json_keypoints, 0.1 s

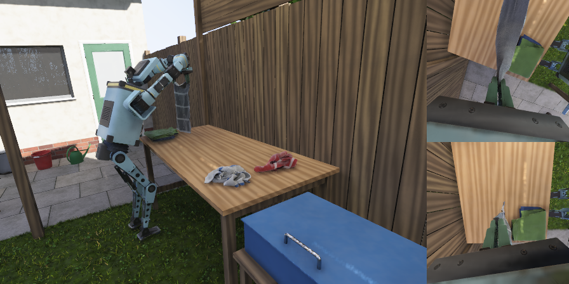R 543 -145 701, 1 -17 -99, -100 1 -2, 4. L 542 93 701, 1 -1 -100, -100 2 -1, 4. Base. Camera -657 -1980 776, 59 76 -28, 77 -63 -6
{"right": {"points": [540.8, -124.2, 818.9, 554.5, -144.7, 700.8, 530.5, -144.5, 700.4]}, "left": {"points": [540.8, 93.6, 821.1, 529.6, 92.9, 701.0, 554.0, 92.4, 701.2]}, "base": [0.0, 0.0, 0.000]}

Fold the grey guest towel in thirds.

{"right": {"points": [539.8, -123.7, 841.0, 553.5, -144.2, 722.9, 529.6, -144.0, 722.5]}, "left": {"points": [540.1, 93.3, 843.5, 529.4, 92.5, 723.4, 553.2, 92.0, 723.6]}, "base": [0.0, -0.1, 0.000]}
